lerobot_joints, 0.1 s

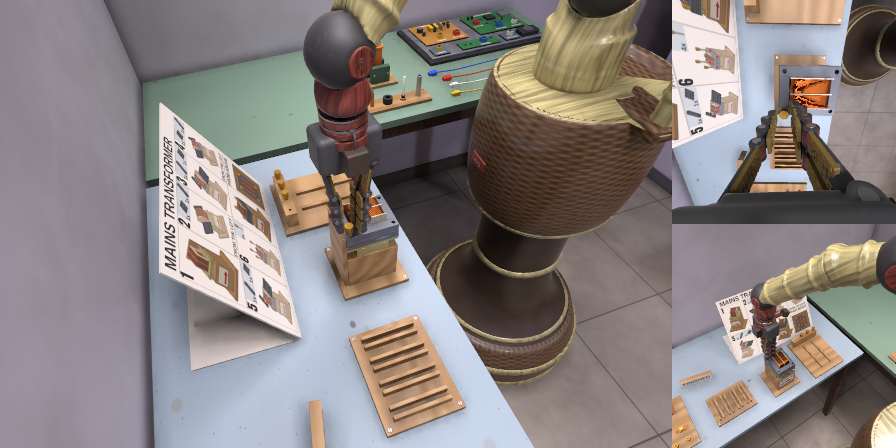R joints -24 14 40 78 0 47 -75, 574 247 185, 0 0 -100, -99 -16 0, 21. Torso joints 250. Base. Camera 669 705 680, -11 -67 -73, -97 22 -6
{"j1.pos": -24.4, "j2.pos": 14.1, "j3.pos": 40.2, "j4.pos": 78.3, "j5.pos": -0.1, "j6.pos": 47.3, "j7.pos": -74.7, "grip.pos": 16, "t1.pos": 250.0, "forward.pos": 0.0, "left.pos": 0.0, "turn_left.pos": 0.0}

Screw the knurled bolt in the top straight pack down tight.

{"j1.pos": -24.5, "j2.pos": 14.2, "j3.pos": 40.0, "j4.pos": 78.5, "j5.pos": -0.3, "j6.pos": 47.2, "j7.pos": -105.2, "grip.pos": 16, "t1.pos": 250.1, "forward.pos": 0.1, "left.pos": -0.1, "turn_left.pos": 0.0}
